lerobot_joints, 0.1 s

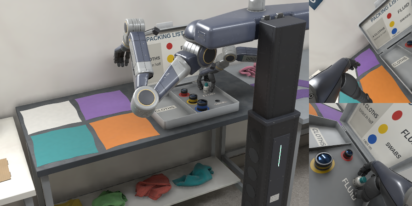R joints 45 49 -98 110 25 -69 44, 434 -48 54, 0 0 -100, 91 42 0, 42, tips 15 18 124, 23 76 126, 6 75 125, -10 40 66, -21 39 59. L joints 103 71 -50 121 85 -97 9, 329 401 293, 0 0 -100, -100 0 0, 96, tips 15 12 123, 21 -106 124, 4 -106 125, -13 -107 122, -28 -104 102. Torso joints 636. Base. Camera -1157 969 924, 81 -37 -45, -43 -90 -3
{"right_j1.pos": 45.2, "right_j2.pos": 49.3, "right_j3.pos": -98.5, "right_j4.pos": 110.1, "right_j5.pos": 24.6, "right_j6.pos": -68.9, "right_j7.pos": 43.6, "right_grip.pos": 44, "right_thumb_x.pos": 14.6, "right_thumb_y.pos": 18.2, "right_thumb_z.pos": 124.5, "right_index_x.pos": 23.3, "right_index_y.pos": 75.7, "right_index_z.pos": 125.7, "right_middle_x.pos": 5.8, "right_middle_y.pos": 75.3, "right_middle_z.pos": 125.2, "right_ring_x.pos": -9.7, "right_ring_y.pos": 40.1, "right_ring_z.pos": 65.7, "right_little_x.pos": -21.0, "right_little_y.pos": 39.5, "right_little_z.pos": 59.3, "left_j1.pos": 102.8, "left_j2.pos": 70.6, "left_j3.pos": -50.3, "left_j4.pos": 120.8, "left_j5.pos": 84.7, "left_j6.pos": -96.8, "left_j7.pos": 8.5, "left_grip.pos": 100, "left_thumb_x.pos": 15.1, "left_thumb_y.pos": 12.0, "left_thumb_z.pos": 123.1, "left_index_x.pos": 21.1, "left_index_y.pos": -105.7, "left_index_z.pos": 124.2, "left_middle_x.pos": 4.0, "left_middle_y.pos": -106.2, "left_middle_z.pos": 125.3, "left_ring_x.pos": -12.5, "left_ring_y.pos": -106.9, "left_ring_z.pos": 121.5, "left_little_x.pos": -28.1, "left_little_y.pos": -104.4, "left_little_z.pos": 102.2, "t1.pos": 636.0, "forward.pos": 0.0, "left.pos": 0.0, "turn_left.pos": 0.0}

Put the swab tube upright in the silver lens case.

{"right_j1.pos": 44.0, "right_j2.pos": 50.9, "right_j3.pos": -95.7, "right_j4.pos": 111.9, "right_j5.pos": 26.9, "right_j6.pos": -71.7, "right_j7.pos": 43.5, "right_grip.pos": 44, "right_thumb_x.pos": 14.7, "right_thumb_y.pos": 18.2, "right_thumb_z.pos": 124.5, "right_index_x.pos": 23.3, "right_index_y.pos": 75.6, "right_index_z.pos": 125.7, "right_middle_x.pos": 5.7, "right_middle_y.pos": 75.4, "right_middle_z.pos": 125.2, "right_ring_x.pos": -9.8, "right_ring_y.pos": 40.2, "right_ring_z.pos": 65.3, "right_little_x.pos": -20.7, "right_little_y.pos": 39.5, "right_little_z.pos": 59.3, "left_j1.pos": 102.8, "left_j2.pos": 70.6, "left_j3.pos": -50.3, "left_j4.pos": 120.8, "left_j5.pos": 84.8, "left_j6.pos": -96.8, "left_j7.pos": 8.5, "left_grip.pos": 100, "left_thumb_x.pos": 15.1, "left_thumb_y.pos": 12.0, "left_thumb_z.pos": 123.1, "left_index_x.pos": 21.1, "left_index_y.pos": -105.7, "left_index_z.pos": 124.2, "left_middle_x.pos": 4.0, "left_middle_y.pos": -106.2, "left_middle_z.pos": 125.3, "left_ring_x.pos": -12.5, "left_ring_y.pos": -106.9, "left_ring_z.pos": 121.5, "left_little_x.pos": -28.1, "left_little_y.pos": -104.4, "left_little_z.pos": 102.2, "t1.pos": 635.9, "forward.pos": 0.0, "left.pos": 0.0, "turn_left.pos": 0.0}
